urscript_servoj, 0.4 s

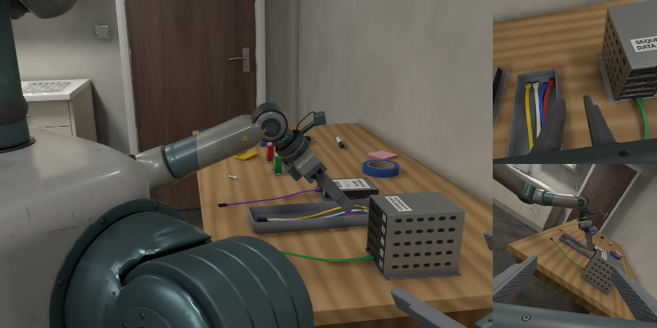R joints -10 44 45 140 -70 69 -44, 411 -306 201, 57 80 -20, 80 -49 35, 128. L joints 68 23 -56 85 -119 71 6, 798 28 81, 47 -46 -75, -71 -70 -1, 31. Torso joints 578. Camera -130 -436 496, 74 60 -30, 62 -78 -2
servoj([-0.1772, 0.7596, 0.7818, 2.4488, -1.2141, 1.2082, -0.7717]) # right
rq_move(0) # right
servoj([1.1955, 0.3931, -0.9699, 1.4855, -2.0727, 1.2406, 0.1041]) # left
rq_move(193) # left
set_torso([0.578])

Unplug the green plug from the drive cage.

servoj([-0.1771, 0.7601, 0.7811, 2.4485, -1.2152, 1.2080, -0.7713]) # right
servoj([1.1392, 0.3764, -1.0254, 1.7596, -2.1735, 1.3374, 0.3459]) # left
rq_move(187) # left
